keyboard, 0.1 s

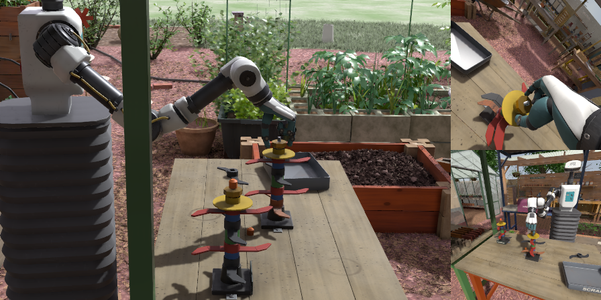R 155 551 1764, 0 100 0, 97 0 23, 31, tips 15 15 125, 15 78 126, 7 44 73, -10 40 63, -21 39 56. Base. Camera 788, 0 31 95, 100 -1 0

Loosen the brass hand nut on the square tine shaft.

> w1 e11 x1 little 0 -1 2
